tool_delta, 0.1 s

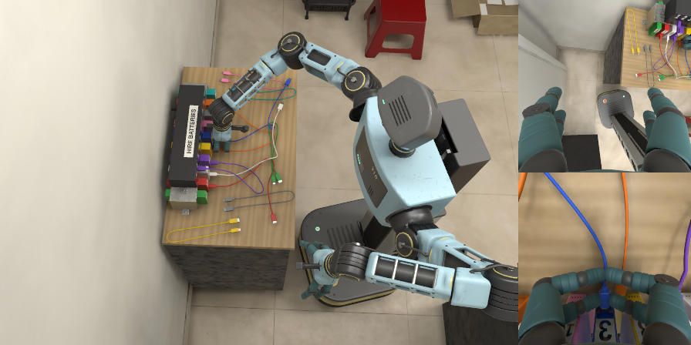R -150 1620 825, -5 100 0, -5 0 -100, 0, tips 19 -6 108, 19 6 108, -19 12 108, -19 -12 108. L 119 1281 283, -33 93 14, -1 -15 99, 112, tips 19 66 131, 19 -66 131, -19 -66 131, -19 66 131. Base. Camera 2435, -1 92 40, 100 1 0

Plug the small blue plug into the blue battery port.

R495499501500500500500t500513488i500481481m500481483r500519483 L501500500500500500500 B500500500
